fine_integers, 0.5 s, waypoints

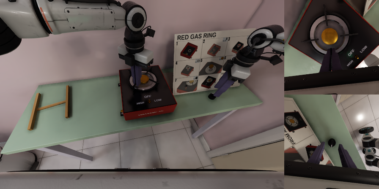R 488 -388 60, 0 0 -100, -89 45 0, 50. L 496 23 112, 0 0 -100, -55 -83 0, 4. Base. Head 0 52. Camera 145 0 466, 61 0 -79, 0 -100 0
48791,-38753,6037,16521,-26718,18,5041,49563,2339,11180,30021,-9094,3,435,0,0,0,-17,9093

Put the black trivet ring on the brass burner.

48678,-38719,2935,16404,-26789,18,1041,49565,2337,11175,30020,-9094,14,2635,0,-1,-1,-13,9090
